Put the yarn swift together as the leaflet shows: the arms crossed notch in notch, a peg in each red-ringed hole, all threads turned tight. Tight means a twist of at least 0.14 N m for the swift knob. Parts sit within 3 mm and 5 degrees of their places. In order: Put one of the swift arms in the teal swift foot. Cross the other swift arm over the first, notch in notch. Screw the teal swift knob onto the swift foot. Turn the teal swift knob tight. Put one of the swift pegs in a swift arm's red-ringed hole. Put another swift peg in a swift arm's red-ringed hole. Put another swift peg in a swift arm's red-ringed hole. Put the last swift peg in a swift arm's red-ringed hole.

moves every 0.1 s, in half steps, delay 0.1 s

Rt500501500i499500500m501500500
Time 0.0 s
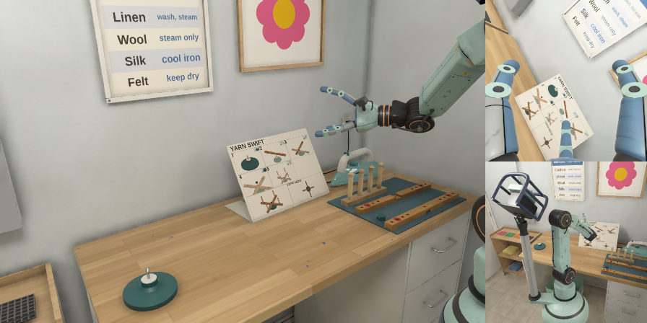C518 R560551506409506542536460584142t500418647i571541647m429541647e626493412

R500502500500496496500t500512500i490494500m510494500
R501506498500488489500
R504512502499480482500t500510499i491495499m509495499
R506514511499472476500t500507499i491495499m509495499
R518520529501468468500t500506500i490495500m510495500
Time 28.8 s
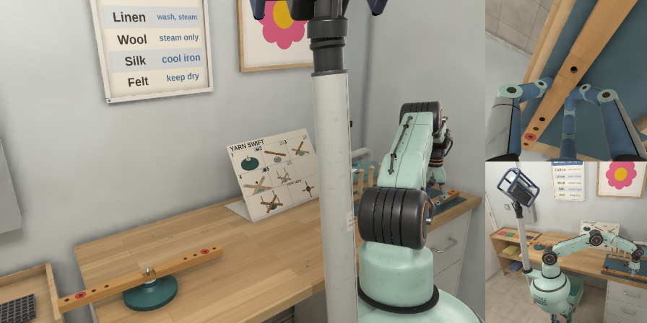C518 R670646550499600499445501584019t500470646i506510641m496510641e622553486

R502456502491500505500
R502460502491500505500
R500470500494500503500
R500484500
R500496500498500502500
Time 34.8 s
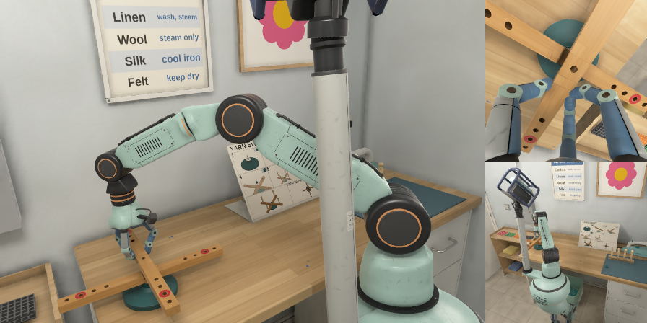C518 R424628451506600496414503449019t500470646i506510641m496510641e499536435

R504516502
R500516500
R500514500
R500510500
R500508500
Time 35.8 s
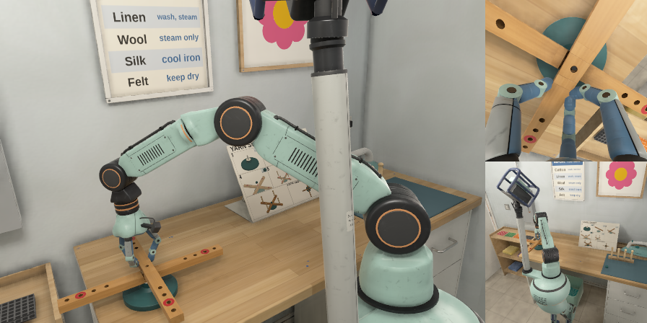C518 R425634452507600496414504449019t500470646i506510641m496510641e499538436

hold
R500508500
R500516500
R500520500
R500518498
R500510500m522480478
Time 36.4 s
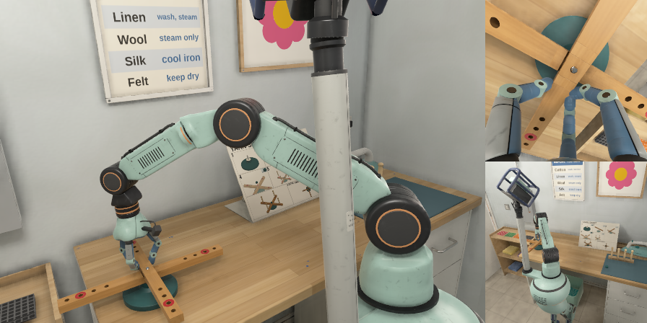C518 R425637452507600496414504449019t500470646i506510641m496510641e498539437

R500502500
hold
hold
R500500502t500517493i488490491m512489490
R498500504t500501500i499500500m501500500
R495500507t500498500i502501500m498501500
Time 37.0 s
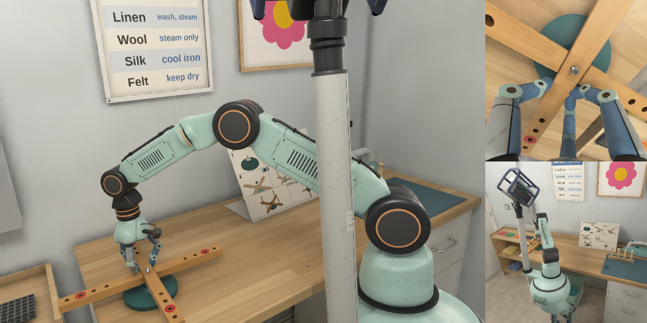C518 R425638452507600496414504449019t500470646i506510641m496510641e498540437

R493498511t500496500i503502500m496502500
R492498513t500494500i511505502m487505502
R493496511t500493501i515505504m480507504
R493494509t500497501i515504504m482504504
R495492509t500503501i511502503
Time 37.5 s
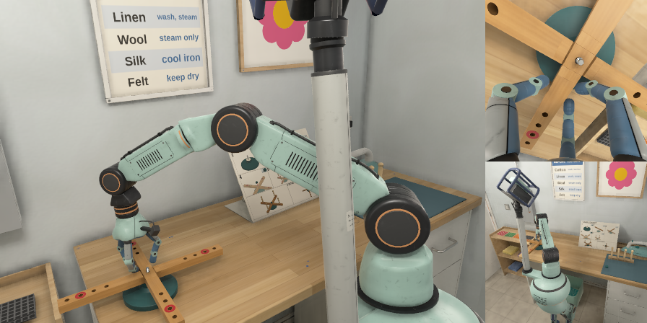C518 R423638455507600496414504449043t500462646i519515644m480516644e497542438

R497488508t500506500m494500502
R498486504m497500501
R498490502i502500500
hold
hold
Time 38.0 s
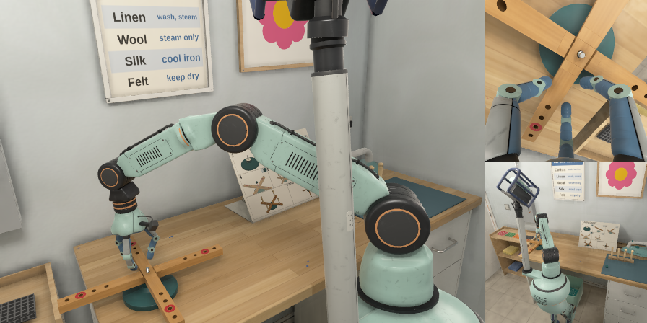C518 R422635456507600496414504449049t500467647i528516646m472516647e497542438

hold
R502480502
R505458505
R516440516502502502500
R529432530503502508500
R550428550506504521500
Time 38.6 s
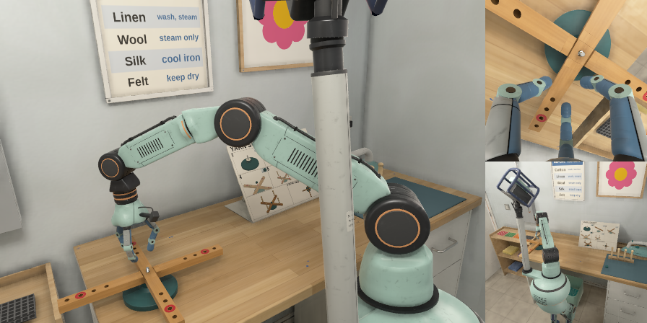C518 R423627457506600497414503449049t500467647i528516646m472516647e500537438

R569430565510506531500
R574434570515506538500
R574438570521506545500
R576444570524508547500
R581450566525508543500
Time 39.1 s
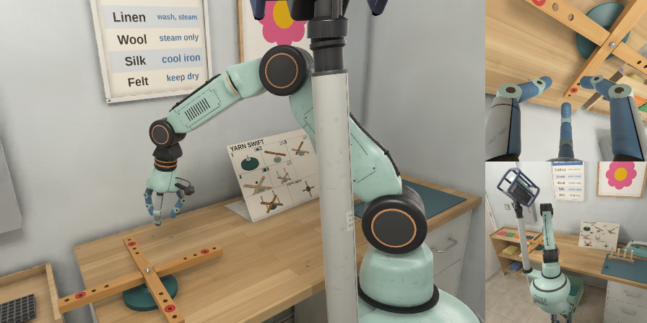C518 R440609475475596509414482453049t500467647i528516646m472516647e528510439

R586456569527508540500
R592462572530510534500
R596472572526512521500
R600480571521514511500
R604488573516514500500
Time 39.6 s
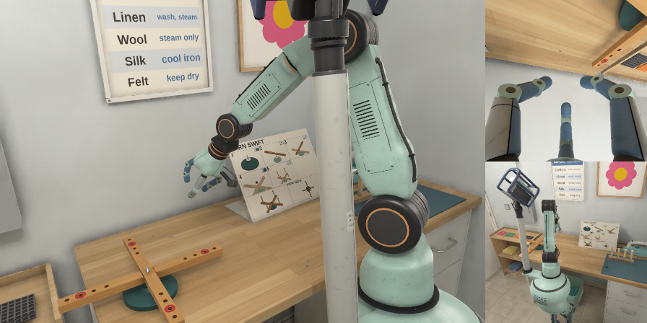C518 R463597494447578535419466453049t500467647i528516646m472516647e554498432

R608494572511514491500
R608500572509516489500
R608500572510516487500
R608502572508516487500
R610502574508516487500
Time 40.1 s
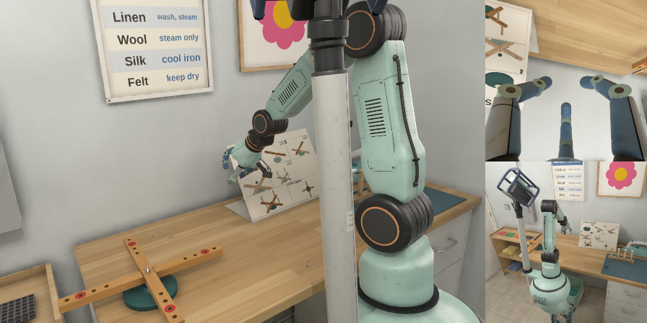C518 R491595512457575550411475461049t500467647i528516646m472516647e563495428

R610502572508516485500
R612502570508516485500
R617504567506516485500
R617506561506516485500
R622508553504516486500
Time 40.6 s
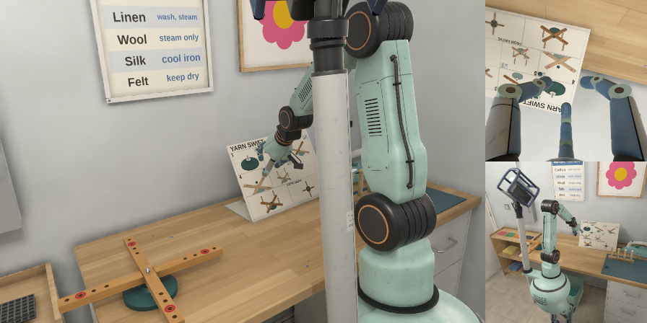C518 R521595530474575560405489472049t500467647i528516646m472516647e565495429

R626512544504516486500
R629516532504516484500
R630522522502516484500
R632526510494516483500
R633528500488514484500
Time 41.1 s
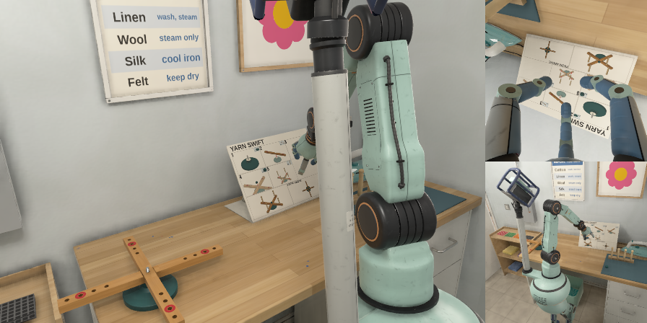C518 R554599539492575566401502486049t500467647i528516646m472516647e567495433

R632528490475514487500
R629532480463514489500
R622534475454512494500
R620536472448510498500
R621538468447508502500
